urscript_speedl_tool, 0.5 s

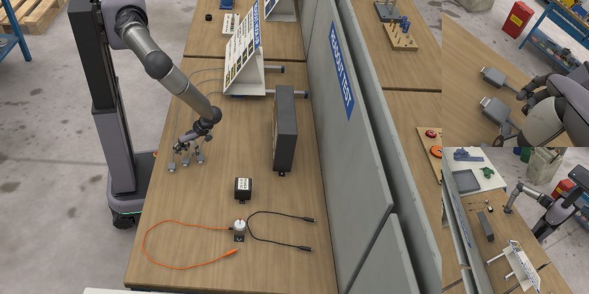R -131 1109 1063, -3 96 -27, -99 0 12, 24, tips 13 14 91, 14 65 92, 5 37 62, -8 34 56. Base. Camera 1135, 0 71 71, 100 0 0

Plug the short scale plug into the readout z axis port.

speedl(in_tool([-0.003, 0.010, 0.025, 0.00, 0.00, 0.00]), a=5)
rq_move(178)
set_thumb([0.000, 0.000, 0.000])
set_index([0.000, 0.000, 0.000])
set_middle([0.000, 0.000, 0.000])
set_ring([0.000, 0.000, 0.000])
set_base([0.000, 0.000, 0.000])
